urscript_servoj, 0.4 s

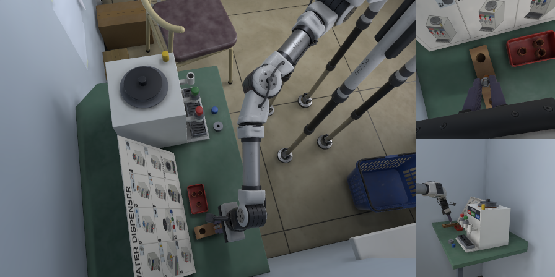R joints -26 86 -108 48 -101 72 -95, 754 502 58, 33 -4 -94, -10 -100 1, 17. Torso joints 675. Base. Camera 861 561 1121, -15 -32 -94, -95 30 5
servoj([-0.4556, 1.5050, -1.8830, 0.8392, -1.7649, 1.2587, -1.6577])
rq_move(216)
set_torso([0.675])
set_base([0.000, 0.000, 0.0000])

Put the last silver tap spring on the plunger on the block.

servoj([-0.4720, 1.4681, -1.8953, 0.8020, -1.7764, 1.2265, -1.6614])
rq_move(234)
